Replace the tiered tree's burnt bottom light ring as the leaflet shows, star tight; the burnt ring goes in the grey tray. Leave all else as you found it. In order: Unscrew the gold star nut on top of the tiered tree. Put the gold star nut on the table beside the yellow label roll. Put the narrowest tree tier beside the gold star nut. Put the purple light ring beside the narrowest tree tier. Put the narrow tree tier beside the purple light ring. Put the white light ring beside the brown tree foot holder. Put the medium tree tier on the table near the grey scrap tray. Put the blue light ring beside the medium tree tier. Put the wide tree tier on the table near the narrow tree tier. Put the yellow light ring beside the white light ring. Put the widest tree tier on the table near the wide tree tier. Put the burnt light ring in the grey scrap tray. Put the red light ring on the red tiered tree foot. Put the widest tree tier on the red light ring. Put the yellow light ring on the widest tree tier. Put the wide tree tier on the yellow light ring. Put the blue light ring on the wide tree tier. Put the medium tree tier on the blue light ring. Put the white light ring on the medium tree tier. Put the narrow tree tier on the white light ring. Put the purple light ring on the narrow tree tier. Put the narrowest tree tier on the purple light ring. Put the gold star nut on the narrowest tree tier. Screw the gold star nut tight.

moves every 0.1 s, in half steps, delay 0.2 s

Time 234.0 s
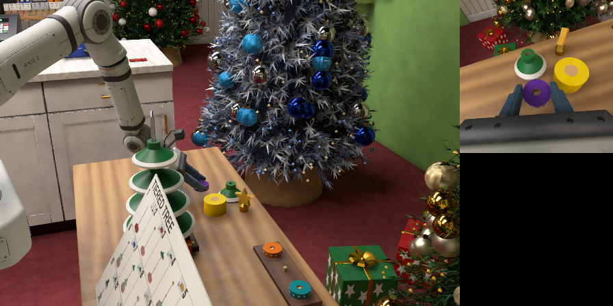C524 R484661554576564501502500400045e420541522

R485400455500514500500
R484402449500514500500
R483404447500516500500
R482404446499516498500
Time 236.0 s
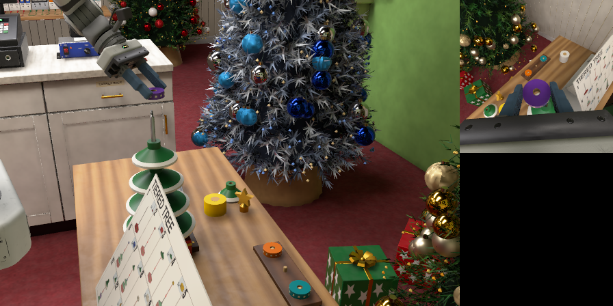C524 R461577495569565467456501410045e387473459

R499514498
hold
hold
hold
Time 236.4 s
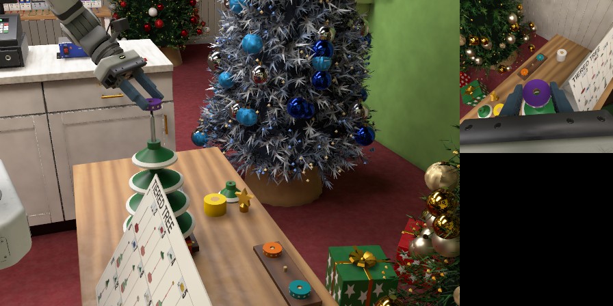C524 R461581493569565467456500410045e388474461

R501510502
R501522502
R501530502
R500536500
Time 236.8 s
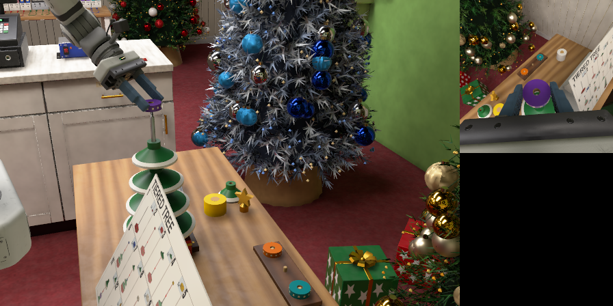C524 R461583493569565466456500410045e389474463

R500552500
R500564500
R500560500
R500546500500500500500
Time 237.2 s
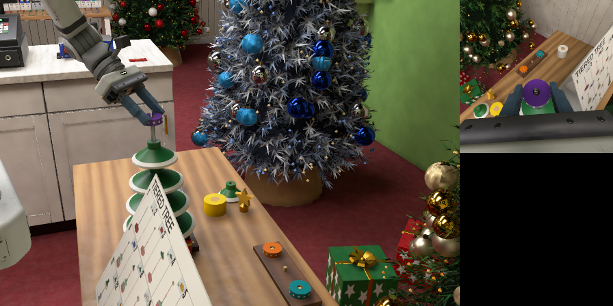C524 R461591494569564467456500410045e392476468

R500530500
R500520500
R500512500
hold
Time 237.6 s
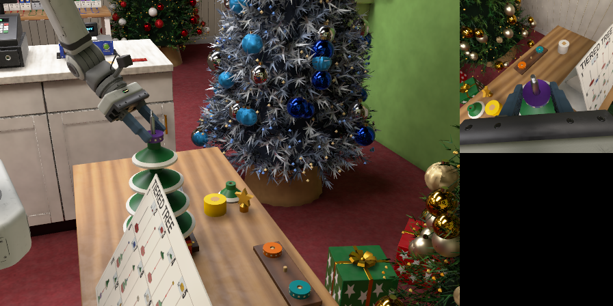C524 R461600494569564466456500410045e397481476

hold
hold
R500502500500500500511
hold
hold
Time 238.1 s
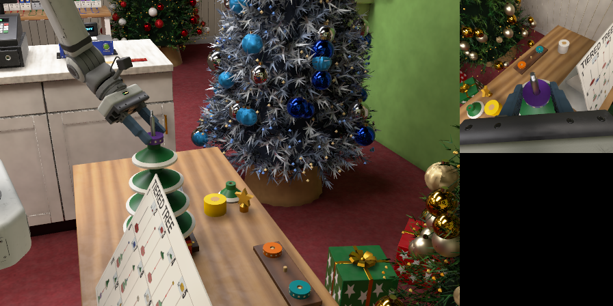C524 R461601494569564466456500410045e398481477

hold
R492494502500500500505
R480486510
R462476518
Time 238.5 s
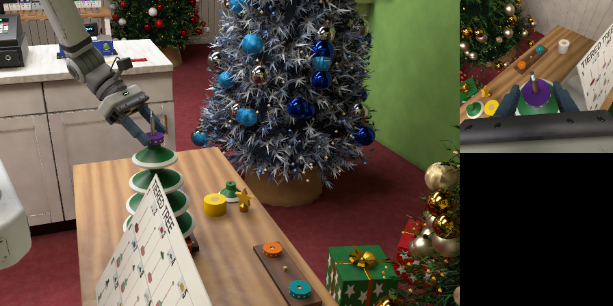C524 R461601494569564466456500410060e398481478

R445466526
R452474533
R478494541
R512522551498502501488
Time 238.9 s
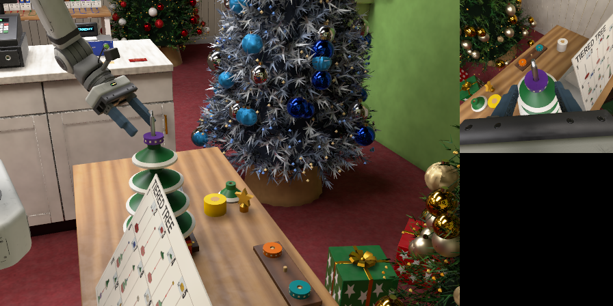C524 R451595499569564466456500410061e391479475

R541548561
R558564566500500500500
R565568566
R566568568
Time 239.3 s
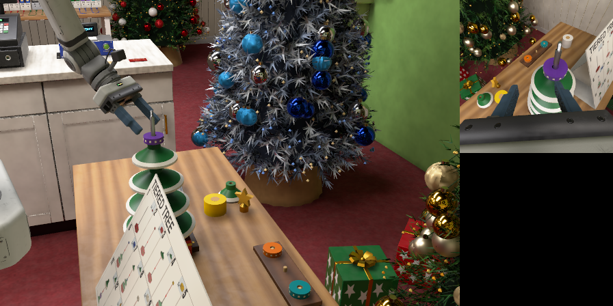C524 R456602509568564465455499411055e394484484

R566568568
R566568568
R566568568
R566568568
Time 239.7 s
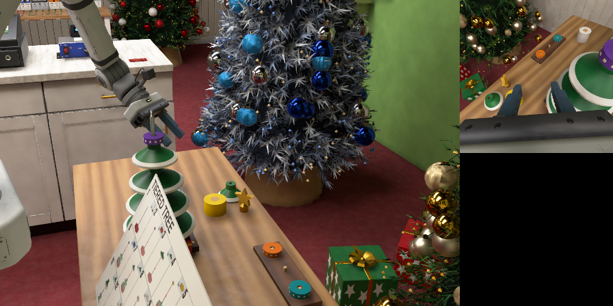C524 R470616523568564465455499411049e405498499

R566570568
R566568568
R566568568
R565568566
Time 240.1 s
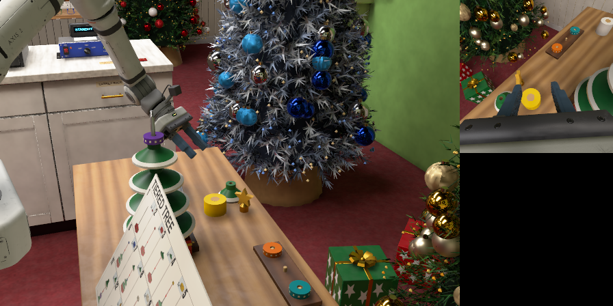C524 R484630537568564465455499411049e415515510

R565568566
R560570562
R553572554
R540566539
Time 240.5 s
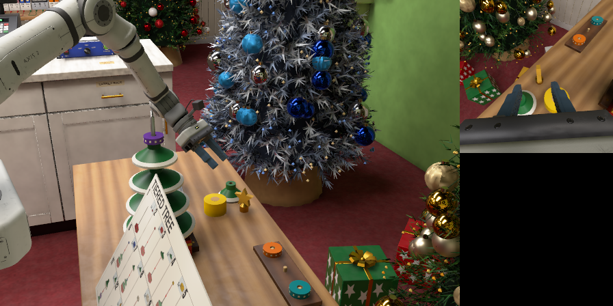C524 R498644550568564465455499411049e423535518

R524552525
R512532512
R503514505
hold
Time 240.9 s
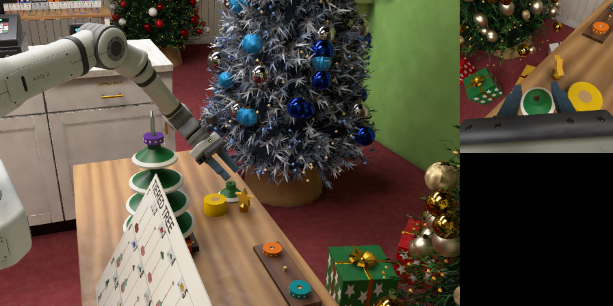C524 R506657557569564465455499411049e427555521

hold
hold
R499508498
R499518498
R499526498501500502500
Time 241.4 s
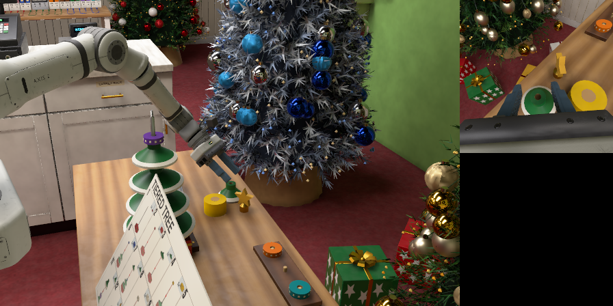C524 R506658557569564466455500410049e428557522

R502528499
R502526499
R500520500
hold
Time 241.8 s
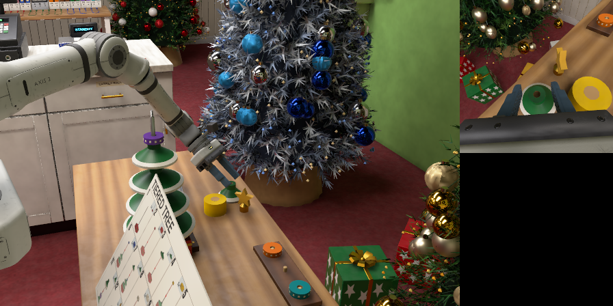C524 R506664557568565466455500411049e428562522

hold
hold
R500500500500500500460
R500500500500500500460
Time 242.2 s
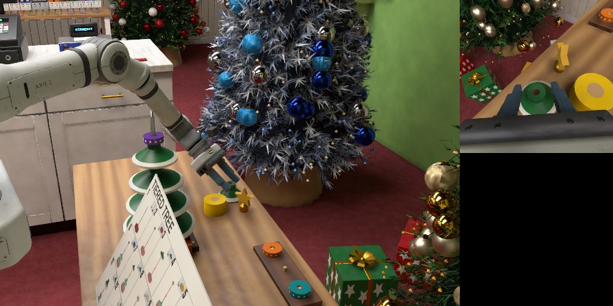C524 R506665557568565466455500410049e428563522

R500500500500500500460
R500498500500500500460
R500500500500500500467
hold
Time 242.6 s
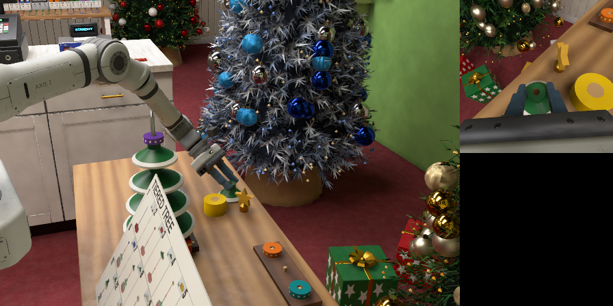C524 R506666557568565466455500410030e428564522

R500490500
R500474500
R498444497
R495414491
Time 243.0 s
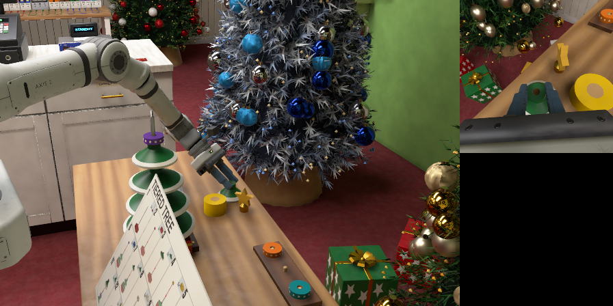C524 R506663557568565466456500410029e428561522

R488394484
R480392470
R472396456
R467398450
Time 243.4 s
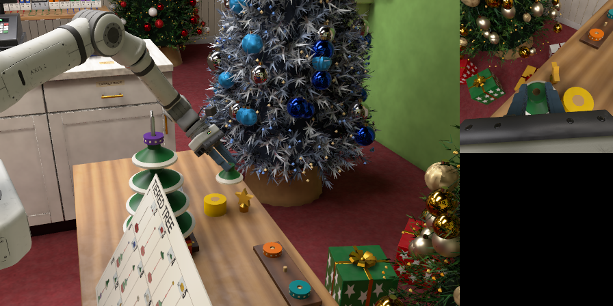C524 R504647555569565466456500410029e427548520

R464400447
R462402444
R462404444
R463404443
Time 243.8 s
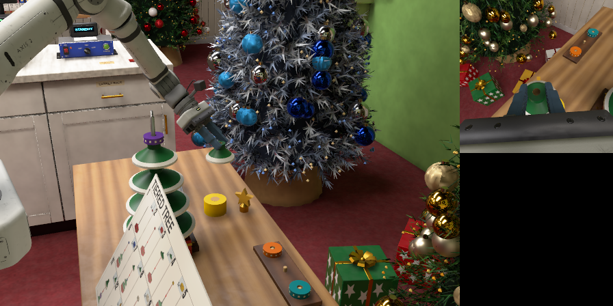C524 R496623543569565467456500410029e420518510

R463402443
R462402444
R462402444
R462404444
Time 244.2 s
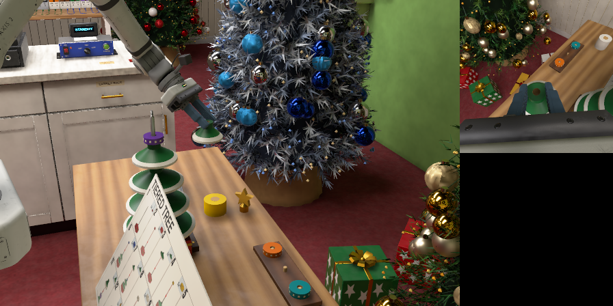C524 R489606533569565467456500410029e414504501

R463404443
R461404442
R460406440
R458410437
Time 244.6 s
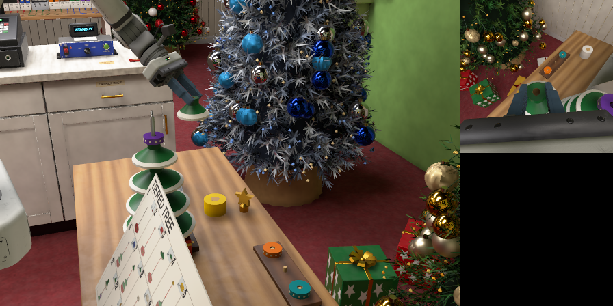C524 R479583520569565467456500410029e401484482

R453426430
R448450421
R447478420
R449502423
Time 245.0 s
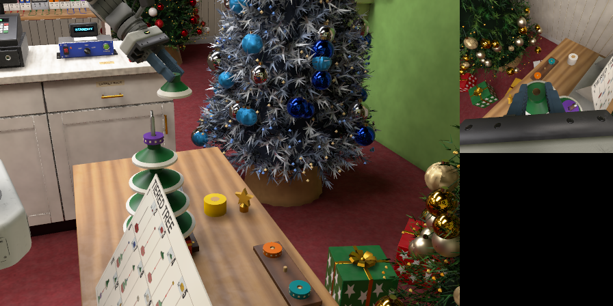C524 R469569506569565466456500410029e390475463

R462520441
R478530467
R493528488
R499516498
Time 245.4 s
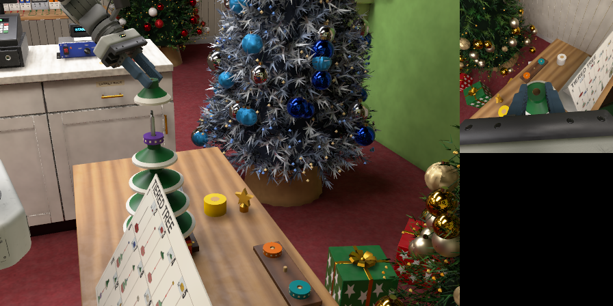C524 R461571494569564466456500410029e384472455

hold
hold
hold
R501508502
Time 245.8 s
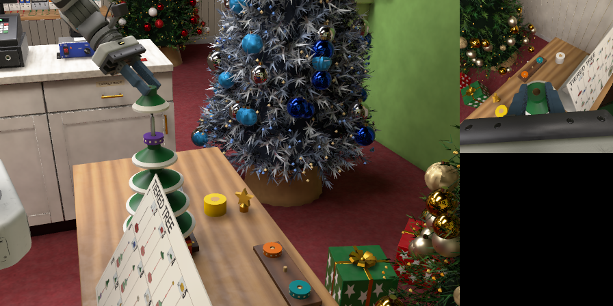C524 R461573493568565466455500410029e385472456

R500518500
R500528500
R500534500
R500542500
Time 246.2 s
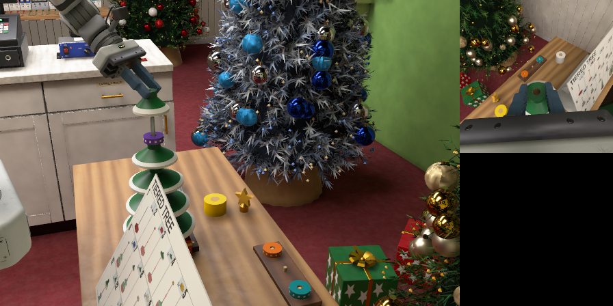C524 R461576493568565466455500410029e386473457

R500550500
R500546500
R500536500
R500524500
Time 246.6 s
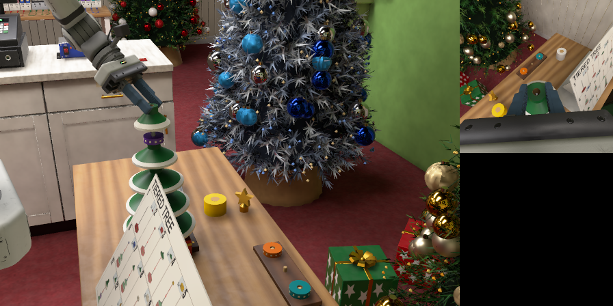C524 R461586493568564466455500410029e391475465

R500518500
R500510500
hold
hold
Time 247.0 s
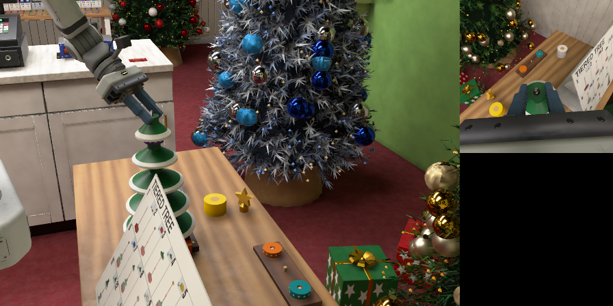C524 R461590494568564466455500411029e392477468

R500502500500500500511
hold
hold
hold
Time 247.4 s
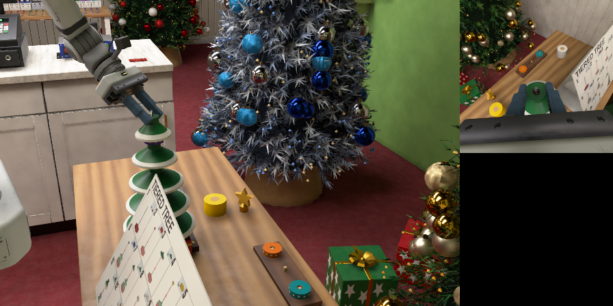C524 R461590494568564466455500410040e393477469

R498498501500500500504
R487494505
R472486512
R451476523
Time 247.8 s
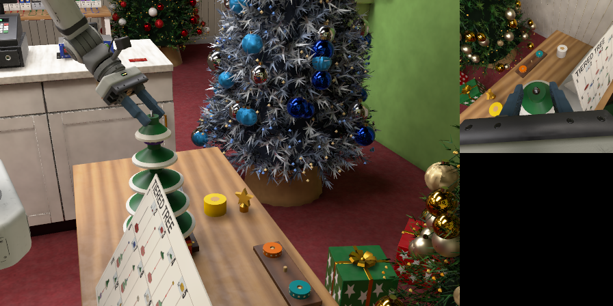C524 R460590494568564466455500411044e392477469

R436468529
R432466531
R441474530501500502500
R470494532503500505500
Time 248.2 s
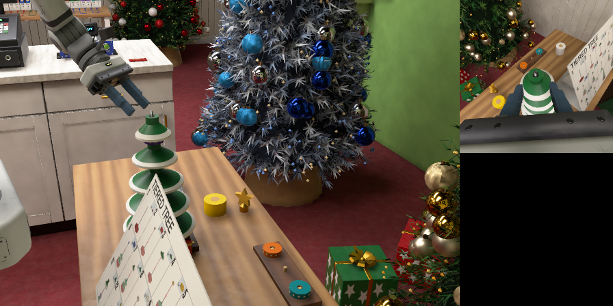C524 R450585499569564466456500410044e387475467

R503516533504500511497
R539542535509500518500
R562558537511500522500
R574566537512500523500
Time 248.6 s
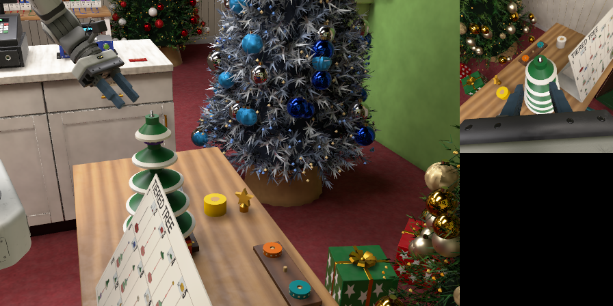C524 R448587507564570469456500410041e387476469

R575568539512500523500
R576570538513500525500
R576570538513498525500
R577568540512498523500
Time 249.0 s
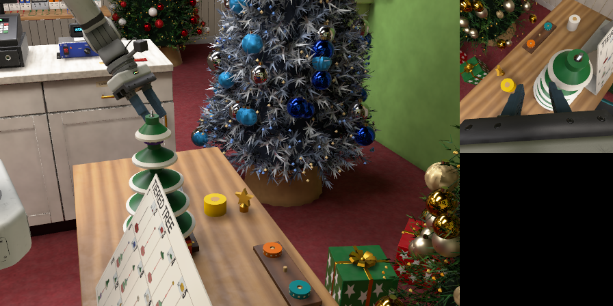C524 R463601514551582474455500411041e400482479

R576568538512498523500
R575570539512500523500
R575570536512500523500
R574568537512500523500
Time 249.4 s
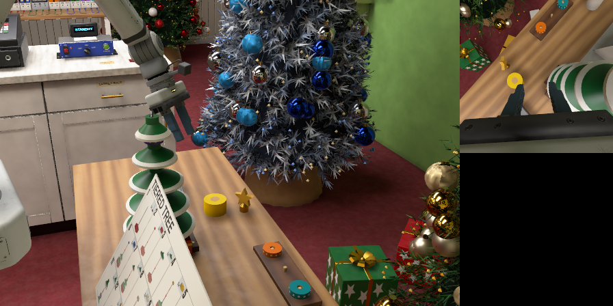C524 R477613521538591481456499410041e412490484

R574568537513500522500
R575568539513500522500
R574568537512498523500
R571568537512498523500
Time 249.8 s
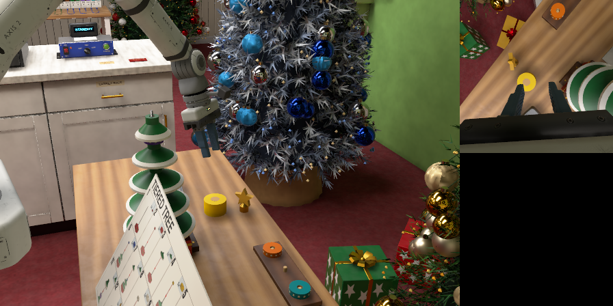C524 R495629529520597490455500411041e432509491

R565570535512500521500
R558572531511500519500
R547572523509500515500
R528560516505500509500
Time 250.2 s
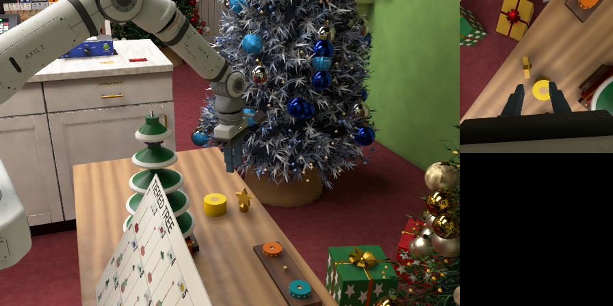C524 R509644536504600498456500410041e447530494

R511542507502500503500
R502520503
R502506499
hold
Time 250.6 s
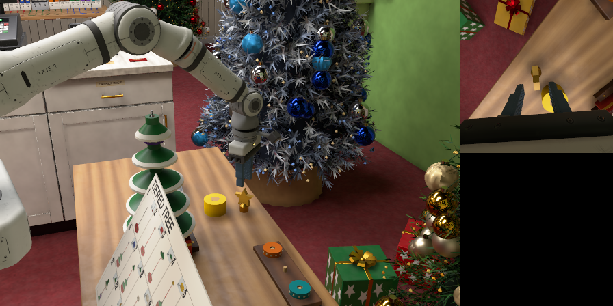C524 R513653538500600500456500410041e451541495

hold
R498516501
R498534501
R499554498
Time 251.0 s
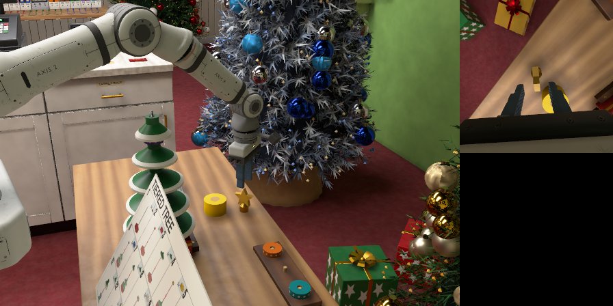C524 R513654538500600500456500410041e451541495

R499560498
R499552498
R500536500
R500518500
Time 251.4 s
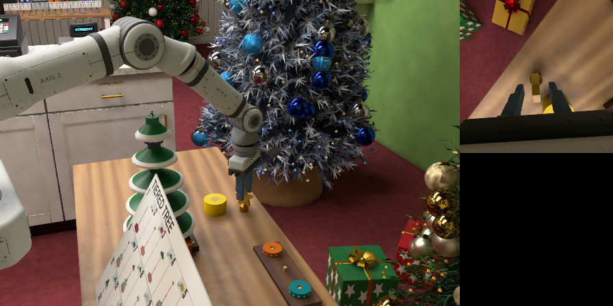C524 R513666538500600500456500410041e453550496

hold
hold
R500498500500500500460
hold
hold
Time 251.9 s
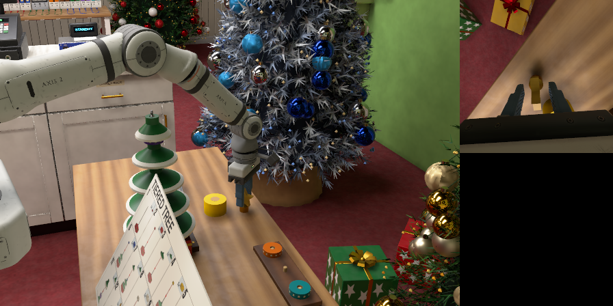C524 R513668538500600500456500410041e453552496

hold
hold
hold
hold
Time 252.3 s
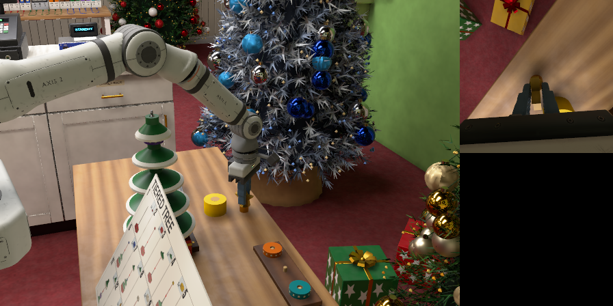C524 R513668538500600500456500410013e453552496

hold
R500498500
R500484500
R498464501
R497432499
